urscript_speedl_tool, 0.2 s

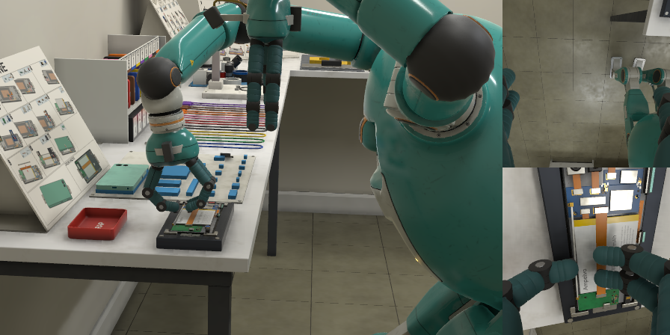R -108 456 1381, 18 98 -1, 98 -18 -7, 12, tips 0 -16 130, 12 14 131, -12 14 130. L 24 213 1088, 0 100 0, 9 0 100, 126, tips 0 75 145, 12 -74 147, -12 -74 147. Base. Camera 1251, 1 26 96, 100 -2 0

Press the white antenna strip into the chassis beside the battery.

speedl(in_tool([-0.008, 0.001, 0.002, 0.00, 0.00, 0.00]), a=5) # right
rq_move(230) # right
set_thumb([0.000, 0.000, 0.000]) # right
set_index([0.000, 0.000, 0.000]) # right
set_middle([0.000, 0.000, 0.000]) # right
speedl(in_tool([0.000, 0.000, 0.000, 0.00, 0.00, 0.00]), a=5) # left
rq_move(0) # left
set_thumb([0.000, 0.000, 0.000]) # left
set_index([0.000, 0.000, 0.000]) # left
set_middle([0.000, 0.000, 0.000]) # left
set_base([0.000, 0.000, 0.00])
